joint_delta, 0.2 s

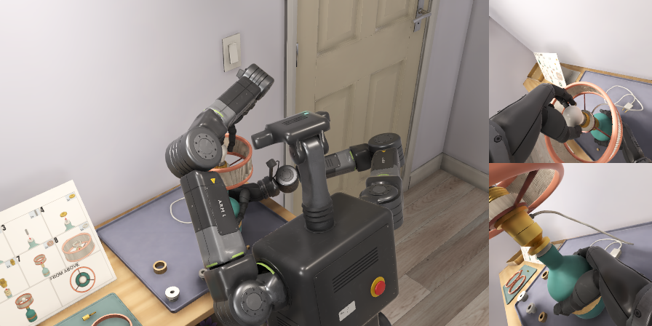R joints 89 57 -94 115 135 -7 16, 486 -38 835, -23 91 -33, 97 25 1, 96, tips 15 -10 123, 20 104 124, 4 98 126, -13 99 122, -28 106 100. L joints 149 -8 -103 66 108 -114 122, 489 -44 1060, 0 0 -100, -51 -86 0, 43, tips 15 -17 125, 24 -74 126, 6 -75 125, -10 -41 66, -21 -39 59. Torso joints 139. Base. Camera -534 694 1910, 63 -51 -58, -65 -76 -3

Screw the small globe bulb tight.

R512498490500499503506485t499503500i500496501m500493500r500497500 L509493485488516500503495t500501499i500507500m500505500r500500499l500499500
